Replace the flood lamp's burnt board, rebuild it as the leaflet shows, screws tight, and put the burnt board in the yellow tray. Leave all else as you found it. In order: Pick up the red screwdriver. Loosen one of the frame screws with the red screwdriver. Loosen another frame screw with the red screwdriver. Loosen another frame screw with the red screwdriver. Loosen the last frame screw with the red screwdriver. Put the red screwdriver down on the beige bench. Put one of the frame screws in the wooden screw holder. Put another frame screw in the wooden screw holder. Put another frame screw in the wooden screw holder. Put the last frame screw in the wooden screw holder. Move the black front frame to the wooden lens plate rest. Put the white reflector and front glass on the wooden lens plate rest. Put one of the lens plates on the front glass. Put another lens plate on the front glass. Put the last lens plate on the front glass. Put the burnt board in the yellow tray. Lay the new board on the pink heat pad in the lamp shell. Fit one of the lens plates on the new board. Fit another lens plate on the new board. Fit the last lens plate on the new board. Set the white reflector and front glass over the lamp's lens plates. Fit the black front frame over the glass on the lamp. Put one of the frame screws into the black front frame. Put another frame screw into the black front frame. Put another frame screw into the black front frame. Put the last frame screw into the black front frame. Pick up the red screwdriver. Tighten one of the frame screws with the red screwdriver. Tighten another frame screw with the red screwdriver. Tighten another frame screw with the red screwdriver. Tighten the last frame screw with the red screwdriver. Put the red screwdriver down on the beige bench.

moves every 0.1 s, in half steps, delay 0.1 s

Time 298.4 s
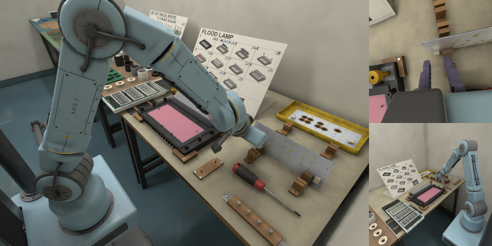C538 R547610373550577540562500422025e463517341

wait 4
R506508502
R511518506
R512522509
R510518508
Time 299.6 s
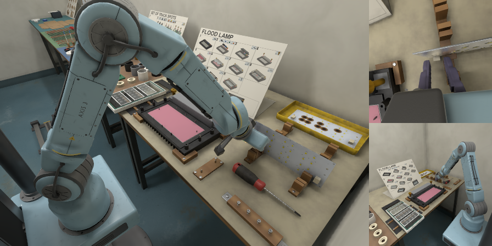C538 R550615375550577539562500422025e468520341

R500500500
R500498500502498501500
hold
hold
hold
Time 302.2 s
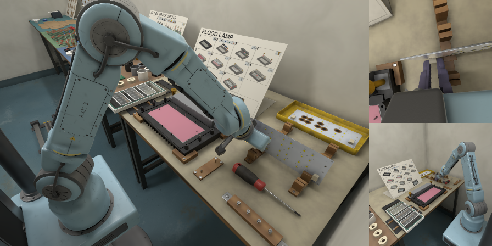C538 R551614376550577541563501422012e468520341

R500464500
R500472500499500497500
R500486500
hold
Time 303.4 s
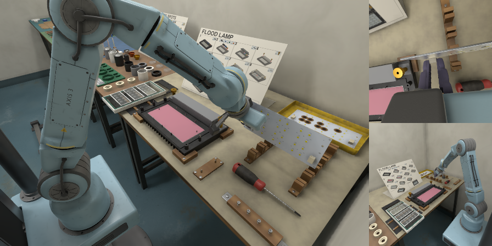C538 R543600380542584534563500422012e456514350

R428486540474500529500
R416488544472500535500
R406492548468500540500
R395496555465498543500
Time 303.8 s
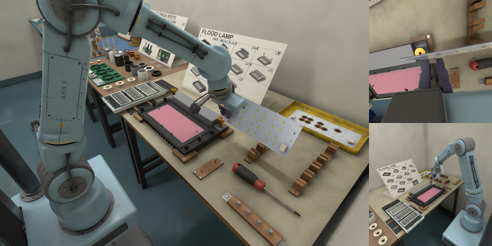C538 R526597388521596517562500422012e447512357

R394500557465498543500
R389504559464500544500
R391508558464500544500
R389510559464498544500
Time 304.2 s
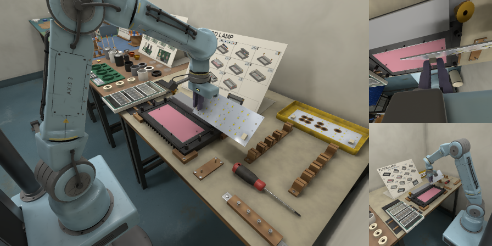C538 R503597400489599491562499422012e444514366

R391512558464498544500
R391518558464500544500
R393524559466500545500
R404532552470500540500
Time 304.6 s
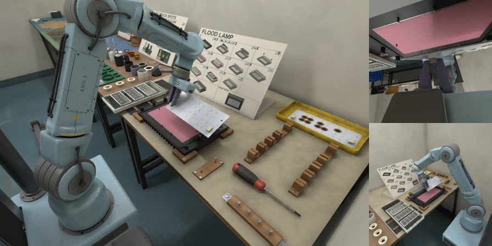C538 R479600412459585466563499422012e446520380

R420538543475500533500e509546567
R441538532482500525500
R465534519490500516500
R486524508
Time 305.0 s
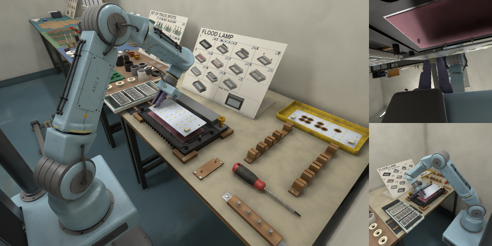C538 R464608420443567453563499422012e448529393

hold
hold
R500500500498500499500
hold
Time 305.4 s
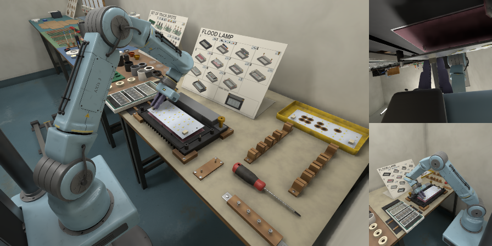C538 R463610421442566453563500422012e448531395

R500500500
R500502500499500502500
R501510503498500506500
R501514503
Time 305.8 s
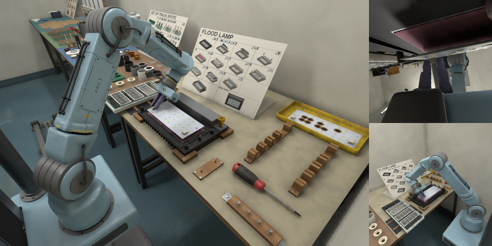C538 R463611421441565452563500422012e449531396

R502514501
R500510500
hold
hold
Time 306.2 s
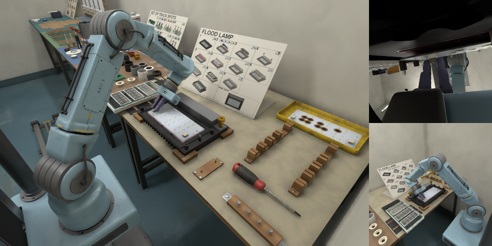C538 R463613421440564452563500422012e450533398

hold
R500502500
R500506500
hold
R500502500499500502510
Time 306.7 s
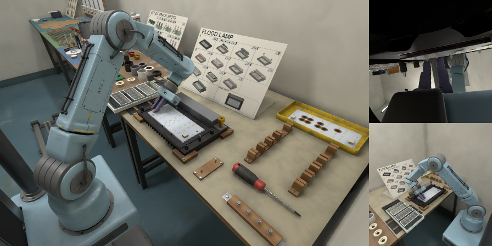C538 R463614421440564451563500422012e450533398

R500500500499500502508
R500500500500500500500
hold
hold
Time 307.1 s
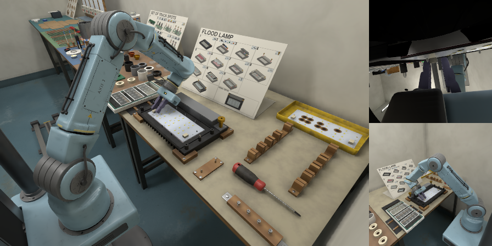C538 R463614421440563451563500422020e450534398

hold
R499494502
R497484503
R496470505503496499500
R496460511507488498500
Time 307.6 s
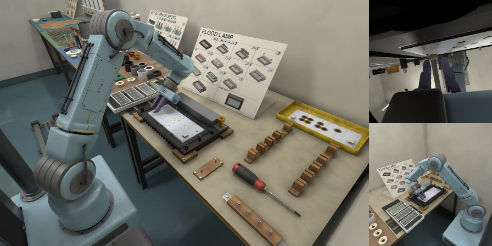C538 R463612422440563451563500423020e450533397

R488462527518474498500
R482470542529460498523
R478478549533450497500
R479488552533448497500
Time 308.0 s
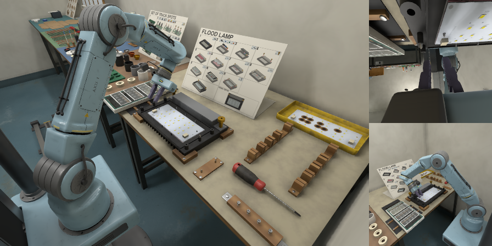C538 R460604429453573450580510440028e446529395

R477494556536448496500
R477496556536446496500
R477500556534448495500
R477502558536448496500
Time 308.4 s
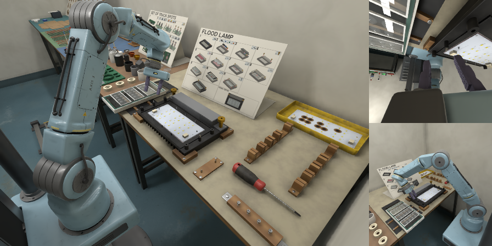C538 R455603441475586456596519481043e440527394

R477504558536448496500
R477506558536448496500
R476510559537448497500
R474512559537448497500
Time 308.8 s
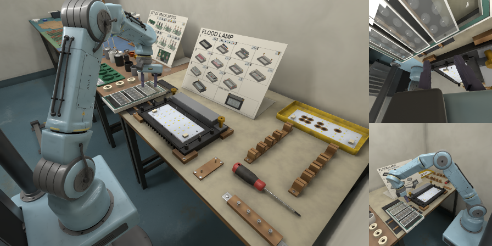C538 R450604453492596474596515525043e436526394

R475516557534450495500
R478520549529456496500
R485522535522470498500e493498502
R494518517513486499500
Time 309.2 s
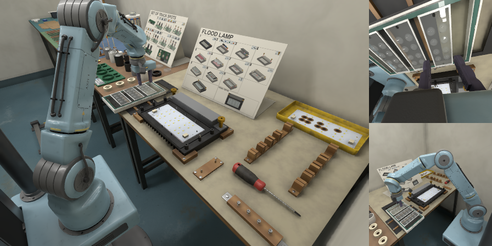C538 R445607465500600496580503559043e434525393

R498512506506494500500
R499504502
hold
hold
R501508498
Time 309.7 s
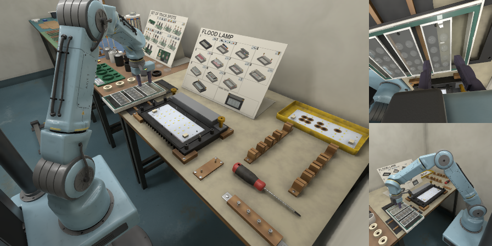C538 R444609467500600500578500563043e434525393

R503518499500502500500
R503524499500504500500
R503526499
R502520501500502500500
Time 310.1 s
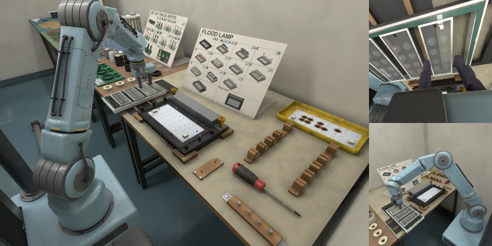C538 R444613466500600500579500562043e434525394

R503512503
hold
R502502501
R502502501500500500460
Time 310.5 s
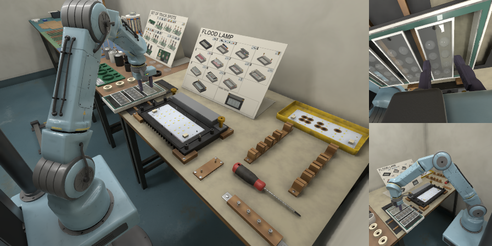C538 R445615467500600500579500561043e435526396

R502502501500500500460
R500502500500500500460
R500502500500500500464
hold
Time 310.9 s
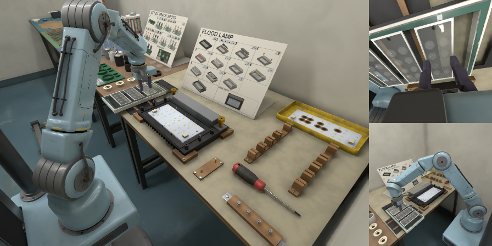C538 R445615467500600500579500561035e435527396

hold
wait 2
R501490498
R501476496500504500500
R507462486500514500500
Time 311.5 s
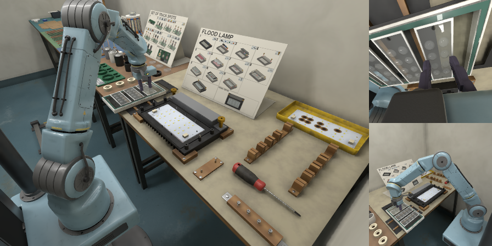C538 R445615467500600500579500561035e435526395

R517460470500528500500
R528462453500544500500
R537468441500556500500
R539478433500562500500
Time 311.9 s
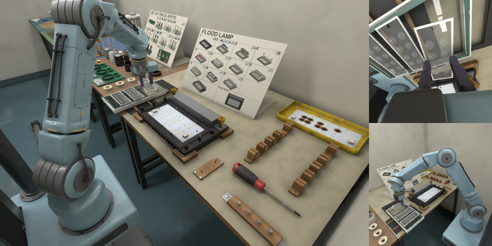C538 R449607461500600501590500543035e433521388

R540484432500564500500
R542490432498564499500
R541494434498562499500
R539500433500562500500
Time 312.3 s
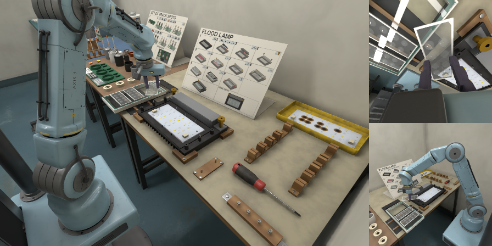C538 R458603446500600501600500496035e432515378

R540502432500562500500
R542508432500562500500
R541516434500562500500
R535524440500556500500
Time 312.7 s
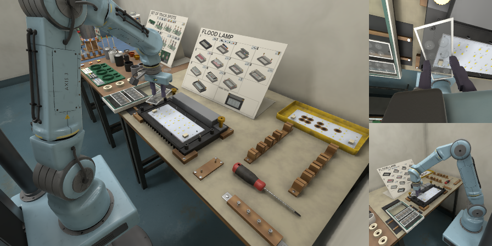C538 R467603431500600501587500450035e431512370

R529530449498548499500
R518528468498530499500
R510526484500514500500
hold
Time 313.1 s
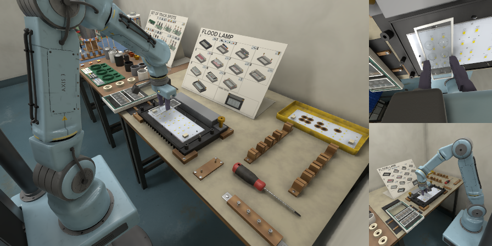C538 R473609420500600500564500423035e433512368

R501504498
hold
hold
R499506504499500502500
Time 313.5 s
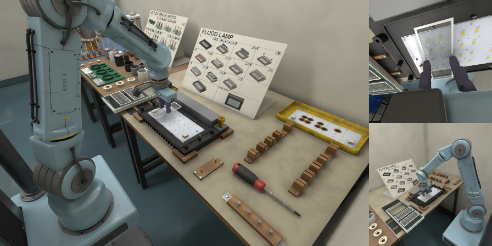C538 R473611420500600500563500422035e433512368

R497512503
R499514504
R499512502
R500512500
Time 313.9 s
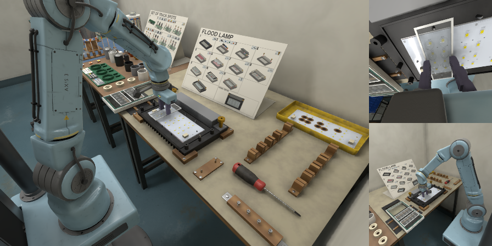C538 R473614420499600500562500422035e434513370

R500510500499500502500
hold
R501502503
hold
hold
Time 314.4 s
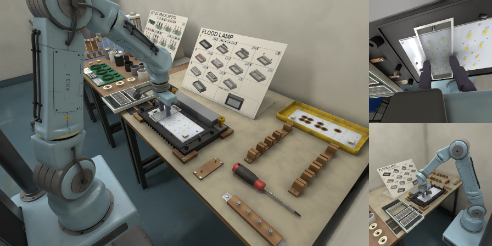C538 R473615420499600499562500422035e434513371

R501506503
R501512503
R501516503
R499518502
R501514503
R501506503
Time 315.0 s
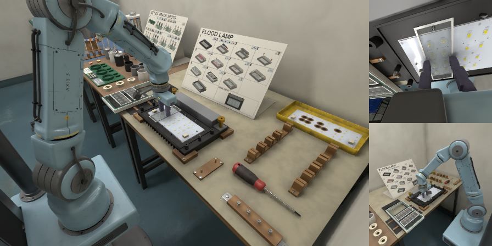C538 R473615420499600499562500422035e434513371

R501500503
R501496503
R501494503
hold
hold
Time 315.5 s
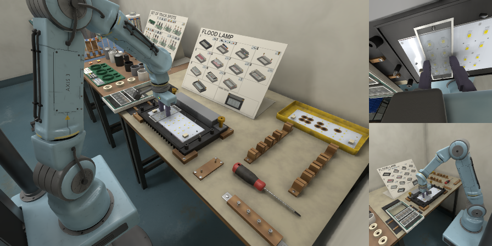C538 R473615420499600499562500422035e434513371

R501496503500500500510
R501498503500500500508
hold
hold
hold
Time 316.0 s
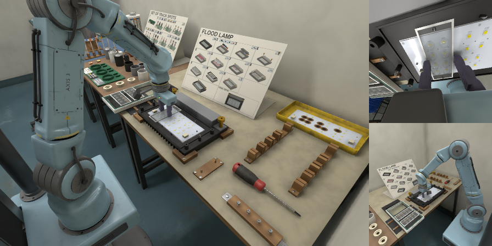C538 R473615420499600500562500422043e434513371

hold
R497494501
R493486506500496500500
R486476514500486500500
R475470523500474500500
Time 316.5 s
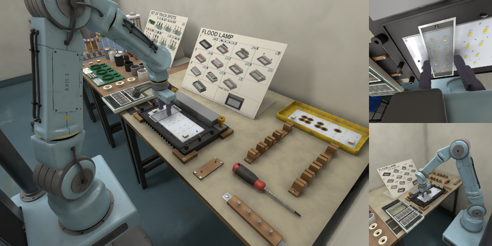C538 R472613421499600499564500423043e434513370

R460470534500458500500
R450476543500444500500
R443482550500438500500
R443488550500438500500
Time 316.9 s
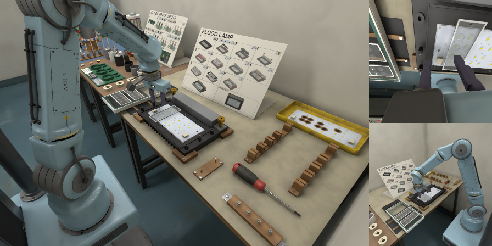C538 R463607429499600499587500450043e431512369

R443492550502436501500
R441494551502436501500
R442496549500438500500
R443500550500438500500e488510527
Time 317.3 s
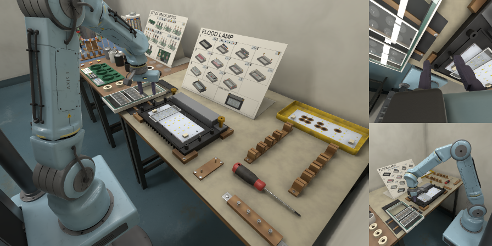C538 R450605440500600500600500497043e429513373

R442504549502438501500
R442506549502438501500
R449512545500442500500
R453516540500450500500
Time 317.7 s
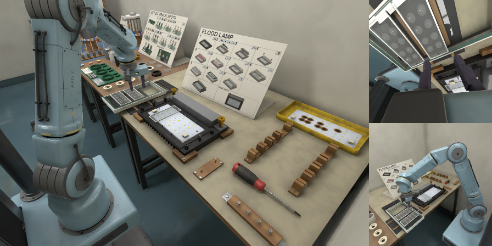C538 R437606451500600500590500543043e428516379

R466518528502466501500
R482516515502482501500
R496510505
R499504502
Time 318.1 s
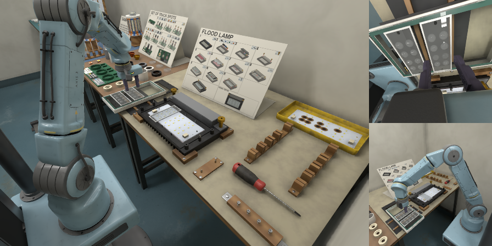C538 R431609456500600500578500563043e427519385

hold
hold
R500508500
R500516500
R500524500
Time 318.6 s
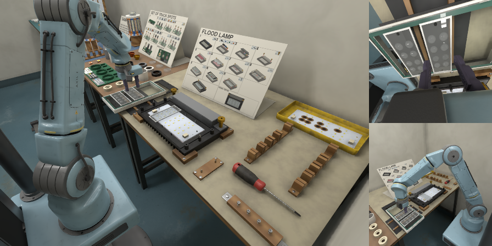C538 R431610456500600500578500562043e428519386

R502526501500502500500
R504520501
R505510504
hold
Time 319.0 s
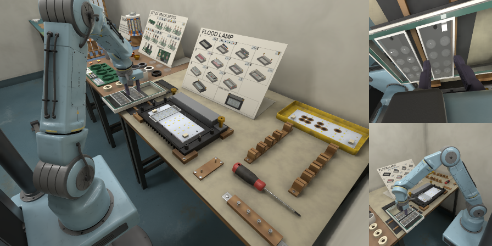C538 R431615456500600500579500562043e428520388

hold
hold
R500502500500500500460
R500502500500500500460
R500502500500500500490
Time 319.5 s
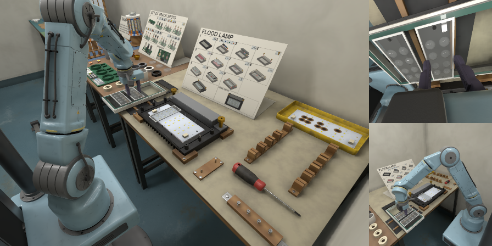C538 R432615457500600500579500562040e428521388

R500502500500500500464
hold
hold
hold
